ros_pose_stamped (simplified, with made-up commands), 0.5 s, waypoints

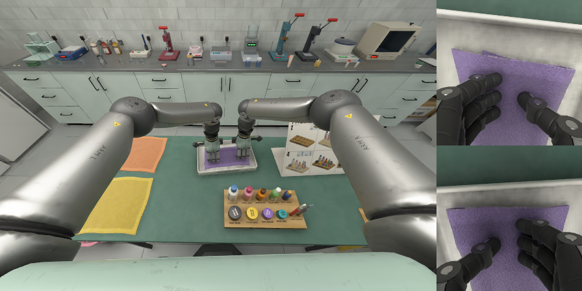R 623 -139 27, 0 0 -100, -99 -11 0, 18, tips 0 -19 145, 23 16 146, 0 17 147, -23 17 146. L 607 17 28, -1 0 -100, 99 11 -1, 18, tips 0 19 145, 23 -17 147, 0 -17 147, -23 -17 146. Base. Camera 133 -2 686, 64 -2 -77, -2 -100 0
right_pose: {position: {x: 0.6231, y: -0.1389, z: 0.0274}, orientation: {x: 0.743, y: -0.669, z: -0.002, w: 0.001}}
right_gripper: {position: 0.0182}
right_thumb: {thumb_x: 0.0000, thumb_y: -0.0191, thumb_z: 0.1454}
right_index: {index_x: 0.0230, index_y: 0.0164, index_z: 0.1464}
right_middle: {middle_x: 0.0000, middle_y: 0.0168, middle_z: 0.1466}
right_ring: {ring_x: -0.0230, ring_y: 0.0166, ring_z: 0.1464}
left_pose: {position: {x: 0.6067, y: 0.0168, z: 0.0276}, orientation: {x: -0.668, y: -0.744, z: 0.004, w: 0.003}}
left_gripper: {position: 0.0178}
left_thumb: {thumb_x: 0.0000, thumb_y: 0.0188, thumb_z: 0.1453}
left_index: {index_x: 0.0230, index_y: -0.0172, index_z: 0.1467}
left_middle: {middle_x: 0.0000, middle_y: -0.0167, middle_z: 0.1466}
left_ring: {ring_x: -0.0230, ring_y: -0.0167, ring_z: 0.1462}
base: {forward: 0.0000, left: 0.0000, turn_left: 0.000}

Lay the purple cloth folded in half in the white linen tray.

right_pose: {position: {x: 0.6185, y: -0.1402, z: 0.0382}, orientation: {x: 0.746, y: -0.665, z: 0.000, w: -0.002}}
right_gripper: {position: 0.0262}
right_thumb: {thumb_x: 0.0000, thumb_y: -0.0234, thumb_z: 0.1442}
right_index: {index_x: 0.0230, index_y: 0.0248, index_z: 0.1470}
right_middle: {middle_x: 0.0000, middle_y: 0.0225, middle_z: 0.1470}
right_ring: {ring_x: -0.0230, ring_y: 0.0226, ring_z: 0.1470}
left_pose: {position: {x: 0.6036, y: 0.0173, z: 0.0382}, orientation: {x: -0.666, y: -0.746, z: 0.004, w: 0.004}}
left_gripper: {position: 0.0259}
left_thumb: {thumb_x: 0.0000, thumb_y: 0.0236, thumb_z: 0.1453}
left_index: {index_x: 0.0230, index_y: -0.0227, index_z: 0.1470}
left_middle: {middle_x: 0.0000, middle_y: -0.0225, middle_z: 0.1466}
left_ring: {ring_x: -0.0230, ring_y: -0.0227, ring_z: 0.1469}
base: {forward: -0.0002, left: -0.0002, turn_left: 0.000}
